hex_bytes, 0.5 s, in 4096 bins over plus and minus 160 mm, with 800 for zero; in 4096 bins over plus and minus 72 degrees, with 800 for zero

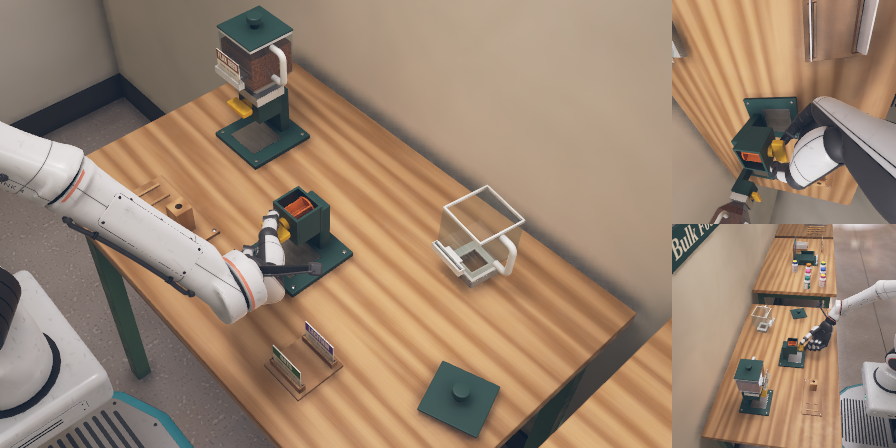R -93 1055 904, 6 11 99, 3 99 -11, 21, tips 22 37 176, 22 97 178, 9 62 102, -14 57 89, -31 56 82. Base. Camera 1169, 1 75 66, 100 -1 0

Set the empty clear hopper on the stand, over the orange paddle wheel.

77177A5D079371E71E7E17F36908027F89688028017FE8158017FF82680A7F081D800800800
